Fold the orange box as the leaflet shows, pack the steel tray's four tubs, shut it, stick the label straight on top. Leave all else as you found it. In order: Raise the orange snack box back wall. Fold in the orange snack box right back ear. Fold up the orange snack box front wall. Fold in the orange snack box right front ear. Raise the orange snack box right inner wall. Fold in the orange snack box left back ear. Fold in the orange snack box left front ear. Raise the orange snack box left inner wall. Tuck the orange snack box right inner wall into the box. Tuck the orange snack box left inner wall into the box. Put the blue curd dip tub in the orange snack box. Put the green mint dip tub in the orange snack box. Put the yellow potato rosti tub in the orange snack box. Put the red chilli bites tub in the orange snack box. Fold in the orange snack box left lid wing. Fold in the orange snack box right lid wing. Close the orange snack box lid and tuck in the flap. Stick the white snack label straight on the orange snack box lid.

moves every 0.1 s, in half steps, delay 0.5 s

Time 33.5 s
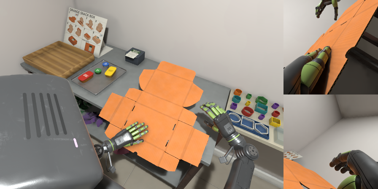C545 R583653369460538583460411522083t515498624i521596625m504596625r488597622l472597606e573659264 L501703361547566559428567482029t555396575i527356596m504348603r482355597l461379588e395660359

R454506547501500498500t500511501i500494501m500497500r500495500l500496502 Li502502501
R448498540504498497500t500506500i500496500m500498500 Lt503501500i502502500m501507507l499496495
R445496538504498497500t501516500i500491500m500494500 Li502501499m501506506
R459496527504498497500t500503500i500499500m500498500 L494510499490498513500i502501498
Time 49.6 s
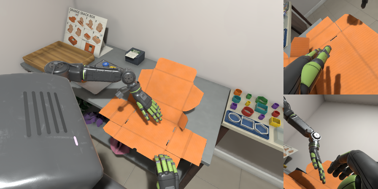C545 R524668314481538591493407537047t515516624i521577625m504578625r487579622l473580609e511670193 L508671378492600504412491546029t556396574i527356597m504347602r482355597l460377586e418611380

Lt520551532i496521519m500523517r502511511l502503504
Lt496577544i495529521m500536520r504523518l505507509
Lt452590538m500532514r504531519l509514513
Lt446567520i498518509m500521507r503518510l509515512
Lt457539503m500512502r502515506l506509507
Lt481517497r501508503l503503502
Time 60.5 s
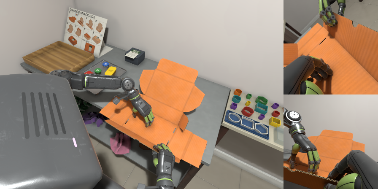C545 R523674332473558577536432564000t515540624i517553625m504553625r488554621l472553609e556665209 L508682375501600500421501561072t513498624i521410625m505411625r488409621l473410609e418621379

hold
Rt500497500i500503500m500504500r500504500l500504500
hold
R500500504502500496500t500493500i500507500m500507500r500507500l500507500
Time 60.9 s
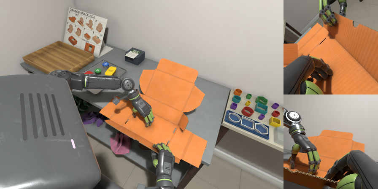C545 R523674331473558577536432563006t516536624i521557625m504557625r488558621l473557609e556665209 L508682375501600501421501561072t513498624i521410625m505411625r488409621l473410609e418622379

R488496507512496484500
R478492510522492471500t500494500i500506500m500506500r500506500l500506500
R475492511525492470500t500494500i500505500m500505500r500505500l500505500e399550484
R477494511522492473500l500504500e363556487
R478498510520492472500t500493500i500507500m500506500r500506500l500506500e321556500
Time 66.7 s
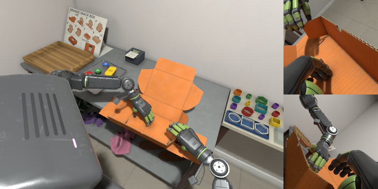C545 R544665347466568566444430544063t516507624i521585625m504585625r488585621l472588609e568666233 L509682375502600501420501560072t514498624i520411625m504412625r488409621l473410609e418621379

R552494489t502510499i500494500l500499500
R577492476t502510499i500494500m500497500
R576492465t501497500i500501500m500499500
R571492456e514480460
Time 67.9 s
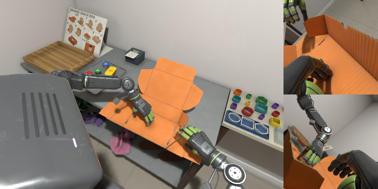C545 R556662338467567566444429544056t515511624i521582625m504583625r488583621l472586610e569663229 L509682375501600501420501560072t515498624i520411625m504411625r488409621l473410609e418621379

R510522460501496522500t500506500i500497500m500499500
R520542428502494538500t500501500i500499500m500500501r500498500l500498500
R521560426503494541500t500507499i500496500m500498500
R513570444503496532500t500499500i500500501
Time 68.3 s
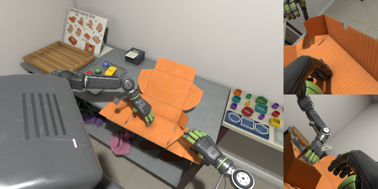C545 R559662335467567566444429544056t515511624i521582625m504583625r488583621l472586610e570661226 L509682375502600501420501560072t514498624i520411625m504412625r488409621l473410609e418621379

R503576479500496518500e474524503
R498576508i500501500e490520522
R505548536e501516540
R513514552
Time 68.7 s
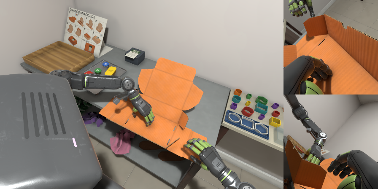C545 R561667324453559566458420542052t515514624i521580625m504582626r488582621l473583610e565664221 L509682375502600501420501560072t514498624i520411625m504411625r488409621l473410609e418621379

R515482553498498499500
R509460546498496499500
R503440537498492499500
R498424532500488500500
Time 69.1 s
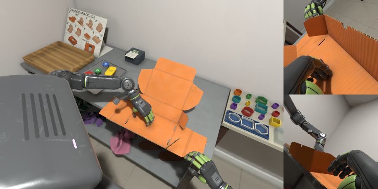C545 R562683321445552565467415540052t515514624i521580626m504581625r488581621l473583610e558670221 L509682375502600501420501560072t514498624i520411625m504412625r488409621l473410609e418622379

R489422537500484500500e534476540
R483426547501482498500t498501500e533476553
R473434554500482500500e523482559
R461438555500484500500t498503500
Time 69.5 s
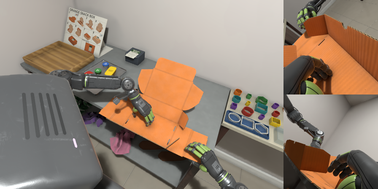C545 R565677331443553563465415540052t516513624i521580625m504581625r488581621l473583610e562671231 L509682375502600501420501560072t514498624i520411625m504412625r488409621l473410609e418621379

R449448553499484497500t499504500
R440458549499484497500
R430472547499486497500t499504500
R426484545497492496500
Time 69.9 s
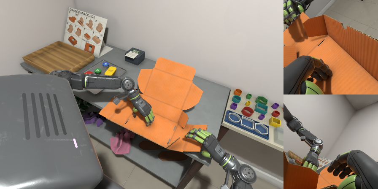C545 R562662339437553556460415535054t515511625i521580625m504581625r488581621l473583610e568666240 L509682376502600501420501560072t515499624i519411625m504412625r488409621l473410609e418621379

R425498542t499504499e486506531
R423510541499498497500e481510526
R426524541e475518526
R436528534t501505500
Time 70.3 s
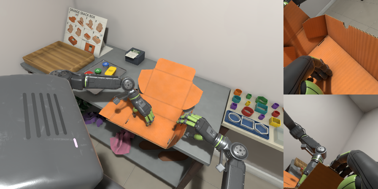C545 R551652349431555547455416531054t515512625i521580625m504581625r488581621l473583610e571664254 L509682376502600501420501560072t515499624i519411625m504412625r488409621l473410609e418621379

R491504505
R552476474
R590470454501502503500t501496501
R597478448502504505500t501495501 L493532497498500504500
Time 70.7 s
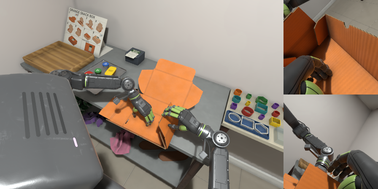C545 R537652356431557544452418531054t514512624i521580625m504581625r488581621l473583610e568665261 L509682376501600501420501560072t515499624i519411625m504412624r488409621l473410609e418621379

R595488447502508505500t501495501e524484454 L499520506498490504500t500499501i502499501m500498501
R593488446503510504500e524482449 L506502516499480502500t500501501i501497501m500496501r500498500l499496498
R587474441503510504500t500499500e524478449 L510478522500478500500t500502500i500496500m499495500r500497500l499495498e501476503
R572460441500506500500t500498499i500502500m500502500r500502500l500502500e525470456 L511452518500482500500m499497501r500498500
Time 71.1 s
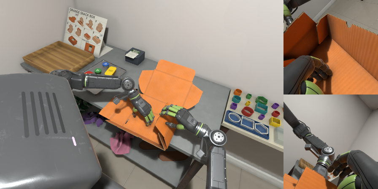C545 R537651356431557545452418531047t515519624i521580625m504581625r488581621l473583610e567666262 L509682376501600501420501560072t515498624i519410625m504411624r488409621l473410609e418621379

R534460465489500482500 L502422510502488501500t500501500m500499500
R500468496477494465500t500496500i500504500m500503500r500503500l500503500 L488406501t500498500i500501500m500501500r500501500l500498499
R483474512472490456500 L479394503t500498500m500502500
R482476514472490456500t500496500i500504500m500504500r500504500l500503500 L470394508499502497500m501500500r500502500l500499500
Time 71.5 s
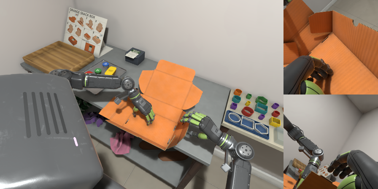C545 R555648347432554549456416532052t515513625i521580625m504581625r488581621l473583610e572662253 L509682377501600500416500554074t516498625i522409626m505410625r488408621l473410609e418621379

R482478514472492456500 L462410515500502496500t500494500i500504500m500502500e464466497
R482478514472492456500t500496500i500504500m500504500r500504500l500502499 L456434519501506489500t500501500i500499500m500499500r500499500l499496499e456476495
R481480513474492457500l500502499 L449460525503512475500e437506493
R480484515474492457500t500496500i500504500m500504500r500504500l500504499 L444484529507516461500t500505500i500496500m500497500r500497500l500497499e421542490
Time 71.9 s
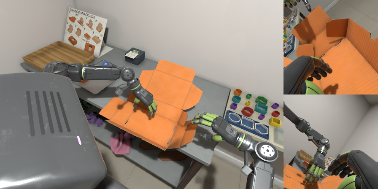C545 R565641339440566545447425539056t515511624i521582625m504583625r488583621l472585610e579653248 L511668380500600501411499546078t515500624i521407625m504407625r488407621l473408608e417612380

R477486516472492456500 L441502532508520455500m500498500e419554484
R473490520474492457500 L438510537507520452500t500504500i500497500m500497500r500497500l500497499
R458502533482494472500 L436516538506520454500l500498499
R440508547493498486500e477484560 L438514539508520455500t500503500i500497500m500497500r500497500l500497499
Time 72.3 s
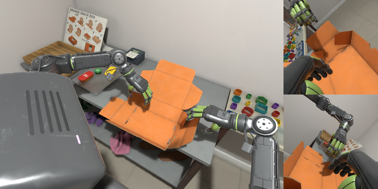C545 R563638342463590524424456547065t515507624i521586625m504587625r488587621l472589609e585640258 L503649383504600501413503548071t515496624i521410625m504408625r488408621l473407608e409604379

R427526557498500495500e471500557 L438518539508520455500
R422538563 L443516537509520458500
R429554557 L466514522506512474500e497538492
R440566547 L490502507502504490500
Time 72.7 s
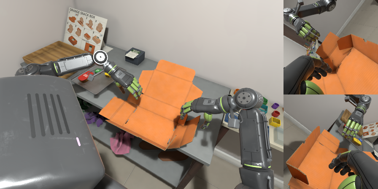C545 R560637345494600503413493548072t515504624i521590625m504590625r488591621l473591609e585630272 L493648390536593503425527560080t515501624i521405625m504405625r488405622l473404607e391615375

R460584530
R476600518
R486610511 L503498495
R489610508
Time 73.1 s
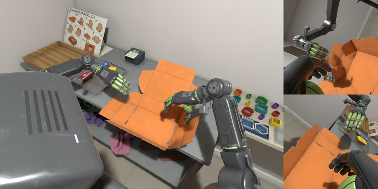C545 R546642357500600499412501547072t515503624i521590625m504590625r488591621l473591609e579629285 L480650399565576500447546571086t515504624i521402625m504402625r488402622l472402605e382624371

R494588504500500500500
R497562501
R499546497
R500538496
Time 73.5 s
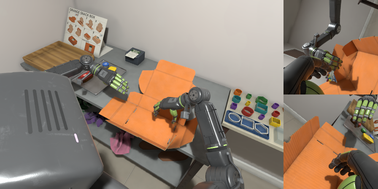C545 R536663366500600500412500547072t515503624i521590625m504590625r488591621l473591609e573638289 L479651400568573499450547573086t515504624i521402625m504402625r488402622l472402605e382627370

R502522496
hold
hold
Rm500502501
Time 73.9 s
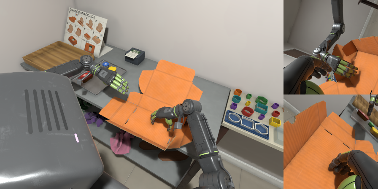C545 R535679367500600499412500547072t515503624i521590625m504590625r488591621l473591609e570646287 L479651400568573499450547573086t515504624i521402625m504402625r488402622l472402605e382627370

hold
Rt499502501i499501500 L503498499
L504498497
Rm499503502
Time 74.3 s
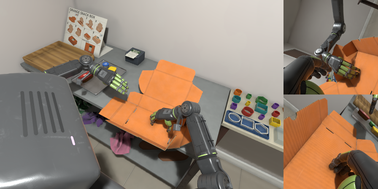C545 R534681367500600500412500547073t515502624i521590625m504590624r488591621l473591609e569648287 L479651400568573499450547573086t515504624i521402625m504402625r488402622l472402605e382627370

hold
hold
R503528495 L520520529
R503534495 L538540560e574532521
R504536495t499503500m499504501 L548550571
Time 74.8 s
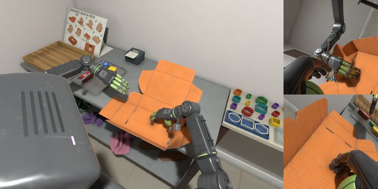C545 R534681367500600500412500547073t516502624i521591625m504590625r488591621l473591609e569648287 L479651400568573499450547573086t515504624i521402625m504402625r488402622l472402605e383627370

Rm499505501 L548552568500498500500
L548548549
Rm499506502 L551548524
Rt498504500i500499500 L552546502
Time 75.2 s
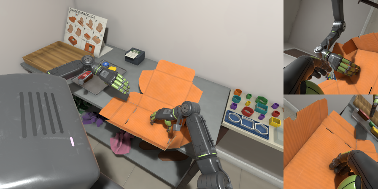C545 R534681367500600501412500547073t515502625i521591625m504589625r488591621l473591609e569648287 L481653404568573499450547573086t515504624i521402625m504402625r488402622l472401605e385628371

Rm499506502 L548540487501498503500t500499500i500501500r500502500l500502501
Rt498505500m499507502 L529518471498494499500t500493501i500503501m500502500
L508496455496490498500t503488502i500504501r500506500l500505502e434512489
L496482443493488497500t508486503i500504501m500502500r500503500l500502501
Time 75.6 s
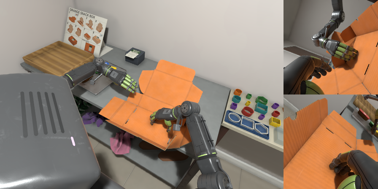C545 R534681367501600501412500547074t515501624i521591625m504589625r488591621l473591609e569648287 L490663415569572499450548572086t515504624i521402625m504402625r488402622l472401605e406633376

Rt498506501m498508502 L496480432489488495500t511485504i500503500r500503500l500502501
L507484424487488494500t514484504i500503500m500501500
Rt498507501 L518492423487488494500t517483505m500502500
Rt498507501m498509502 L531500428485488493500t518483505i500502500m500502500r500501500l500501500
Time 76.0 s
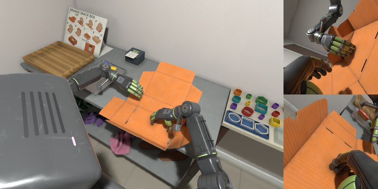C545 R534681367500600501412500547074t516501624i521591625m504589625r488591621l473591609e569648287 L499670414569573501449547571090t507508622i521403626m504403625r488403622l472403606e411637375

L545506433485492495500t520480505i500502500m500502500e488510492
Rm499510502 L561516445486498496500t522478506i500503500
Rt499508501 L572526459486500496500t525480506m500501500
Rm500510502 L578534475t526480507i500502500m500501500
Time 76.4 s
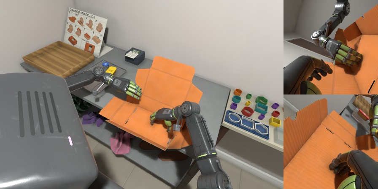C545 R534681367500600501412500547073t515501624i521590625m504589625r488591621l473591609e569648287 L497663402571570508442551563085t495507620i521409626m504405625r488407621l472406607e394638371

L564508501t508485500i500507500m500507500r500505500l500504502
Rt499505500m499508501 L500496504t503506499i500500499m500505500l500505502
L438490504i500500499m500505500e446486488
Rt498504500 L409488502r500502500e422482479
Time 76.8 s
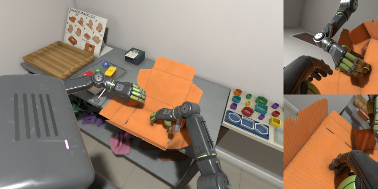C545 R534681367501600502412500547073t514502624i521590625m503590625r488591621l473591609e569648287 L504660390571569513437553557072t498497623i521411626m504407625r488408621l472407607e389637370

Rt498504500 L408488494t500504500m500502500e420484472
Rt498504500 L416482487e422480468
L422470483e429478467
L428462475496498500500e429476463
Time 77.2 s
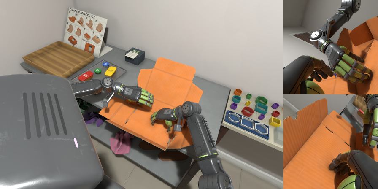C545 R535681367500600501412500547072t515505625i521590625m504592626r488591621l473591609e569648287 L511663389572569509439557555056t515485625i521415626m504412625r488412621l472411609e397641371

Rm498508501 L434460462491494500500
Rt498504501 L437472436481484498500
L442486416474476494500
L461498431478480494500
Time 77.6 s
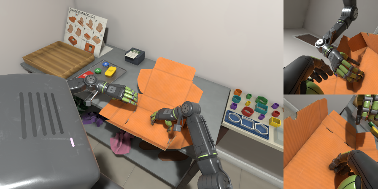C545 R534681367500600501412500547072t515503624i521590625m504591625r488591621l473591609e569648287 L493660387573568509439557555063t515492624i521414625m504414625r488414621l472412609e379637365

L482502463487488499500
L491504481491492500500
L493504481492494498500
Rm499509501 L492504479492494498500
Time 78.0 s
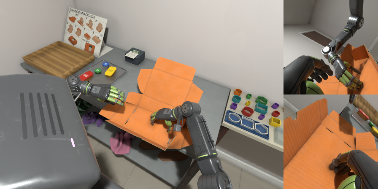C545 R534681367500600501412500547073t515503624i521590625m504591625r488591621l473591609e569648287 L478652378573568509436561547063t515492624i521414625m504414625r488414621l472412609e362629355

L490502480492494498500
L490502480492494498500
Rt499504500 L491504481492492498500
L496524485496494500500
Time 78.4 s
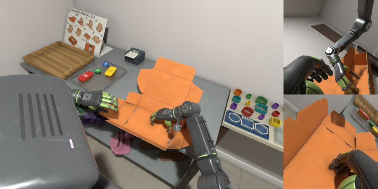C545 R534681367501600501412500547073t515503625i521590625m504590625r488591621l473591609e569648287 L471652366573568510433568531063t515492624i521414625m504414625r488414621l472412609e353622346

L501556487e500552476
L510576493e509578476
Rm500509501 L515580496e518586475
L523554513e524570491
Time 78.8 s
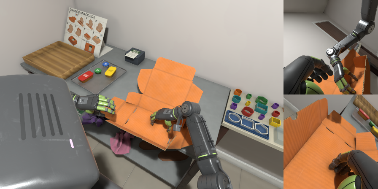C545 R534681367501600501412500547073t515503625i521590625m504590625r488591621l473591609e569648287 L468652361574567510433571523063t515492624i521414625m504414625r488414621l472412609e349624340

L529512538e529542518
L537486553
Rt499504501 L544480553
L551480548
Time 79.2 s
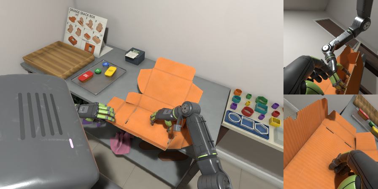C545 R534681367501600501412500547073t515503624i521590625m504591625r488591621l473591609e569648287 L468664358574567510433571521063t515492624i521414625m504414625r488414621l472412609e349634335

L557484540
L562486527t499499500
Rt499504500m499510502 L567488518498498499500t499498500
L567494503
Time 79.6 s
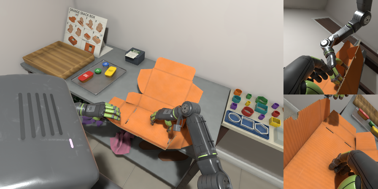C545 R534681367501600501412500547073t515503624i521590625m504591625r488591621l473591609e569648287 L474667366574567510433571521063t516492624i521414625m504414625r488414621l472412609e355645337

L566496487e543498540
L558500470e538488537
Rm498510501 L549504457i500501500m500501500r500501500e528478535
L519502478t501495500i500503500r500502500l500502500e507490512
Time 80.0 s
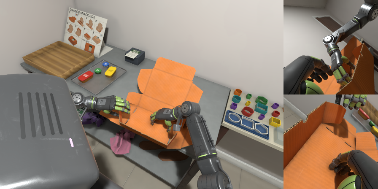C545 R534681367501600501412500547073t515503625i521590625m504591625r488591621l473591609e569648287 L485664372573567510432571521064t515493624i521414625m504414625r488414621l472412609e365648348

L476496524t501490500i500505500m500503500r500503500l500503500
Rm498509501 L445494547t501489500i500506500m500503500
L432492546t501489499i500506500m500505499
Rt499503500 L427492539t500504500i500499500m500501500
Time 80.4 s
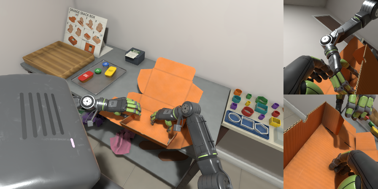C545 R534681367500600501412500547072t515503624i521590625m504591625r488591621l473591609e569648287 L499663368573567510432571520064t514493624i521414625m504414625r488414621l472412609e374647356

L426494532m500499500
Rt499503501 L423498528i500496500e452476465
Rt499503501 L423500524e455474464
L445500519e471484473
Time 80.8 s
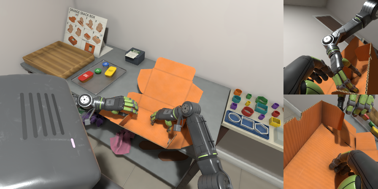C545 R534681367500600501412500547072t515503624i521590625m504591625r488591621l473591609e569648287 L493662372574567510433571520050t515483624i521420625m504417625r488416621l472415609e371648354

L478500510e488496488
hold
Rm499509502
hold
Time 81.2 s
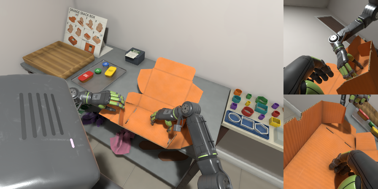C545 R534681367500600501412500547073t515503624i521590625m504591625r488591621l473591609e569648287 L476661378574567510433571520056t515488624i521418625m504417625r488417621l472415609e361645346

hold
Rm499509501 L503502504
L504504506
Rm500509501 L504506506
hold
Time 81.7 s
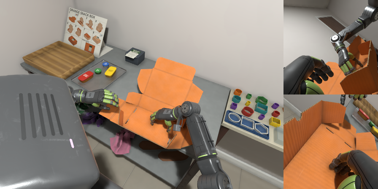C545 R534681367500600501412500547073t515503624i521590625m504591625r488591621l473591609e569648287 L470660379574567510433571520056t515489624i521417625m504417625r488417621l472415609e357643342

hold
Rt499504500
L502502501t500499500i500502500m500502500r500502500l500501500
L473518492486504491500t501495500m500501500e489510473
L433538482471506478500t500498500i500502500m500502500r500502500l500501500e485542433
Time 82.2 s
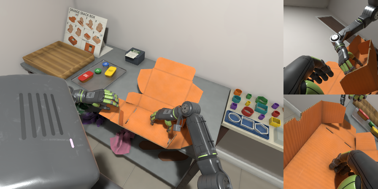C545 R534681367500600501412500547073t515503625i521590625m504591625r488591621l473591609e569648287 L470661380574567510433571520056t515489624i521417625m504417625r488417621l472415609e358644342

L423556480466506473500t500495500i500502500l500501500e499574413
L441568484473504478500t500501500i500501500e518584423
Rm499508501 L474578494484502488500e538578447
L502580505e549570470
L523556522e551552499
L534522540
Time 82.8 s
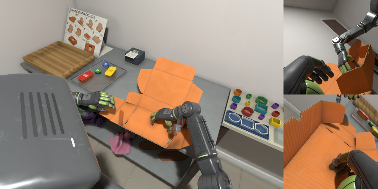C545 R534681367500600501412500547073t515503624i521590625m504592625r488591621l473591609e569648287 L464665377579562502439578514052t515486624i521419625m504418625r488418622l472416609e356648335

Rm499507502 L534488545499502502500
L531466537499506502500
Rt499504501 L528444526499508502500
L526426519501510503500
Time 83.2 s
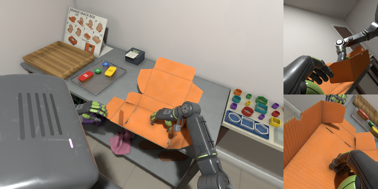C545 R534681367500600502412500547073t515503624i521590625m504591625r488591621l473591609e569648287 L456678375585552493448585505051t515486624i521420625m504419625r488419622l472417609e363664323

L535424514502514501500e511474552
Rm500507501 L546426515500516500500
L557432511498516499500t499498500
Rm500507501 L565440504500516500500t499497500
